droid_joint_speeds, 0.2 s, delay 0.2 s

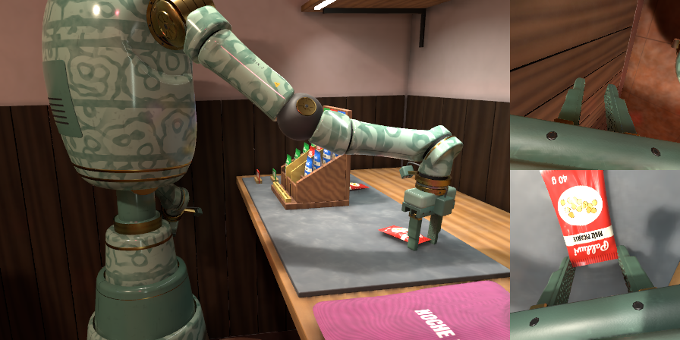R joints 28 41 9 44 67 -100 -85, 391 -600 825, 2 9 -100, 99 -17 0, 53. L joints 5 16 -67 70 17 -103 65, 205 230 646, 16 58 -80, -57 -61 -56, 26. Torso joints 424. Base. Camera -414 -1008 1179, 62 75 -22, 77 -64 -2

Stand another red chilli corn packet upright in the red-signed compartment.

[-0.31, 0.00, 0.11, 0.61, 0.15, -0.25, 0.26, 0.53, 0.00, 0.01, 0.00, 0.01, 0.00, 0.00, 0.00, 0.76, 0.000, 0.000, 0.000, 0.00]
